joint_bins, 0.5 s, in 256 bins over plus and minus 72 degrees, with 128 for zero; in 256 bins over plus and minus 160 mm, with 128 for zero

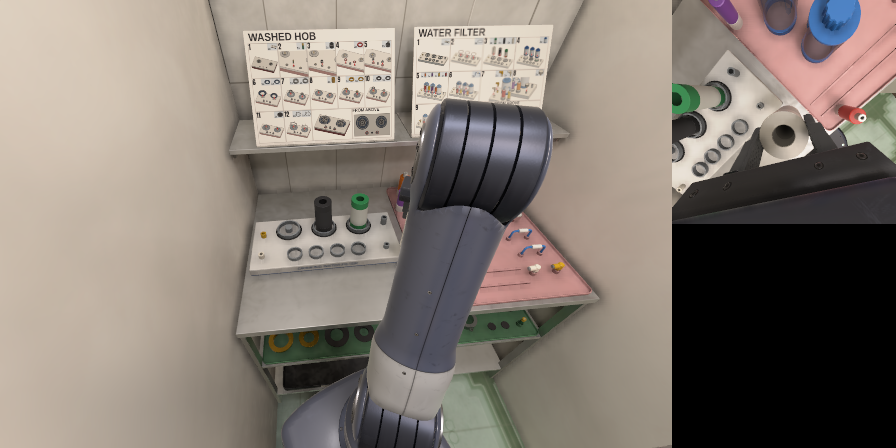R joints 41 25 87 -2 57 7, 408 -314 234, 12 -15 -98, -74 -67 1, 57. Torso joints 509. Base. Camera 15 118 738, 64 -30 -70, -43 -90 0

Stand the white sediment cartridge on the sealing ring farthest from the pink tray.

100 130 124 122 132 158 110 128 128 128 128
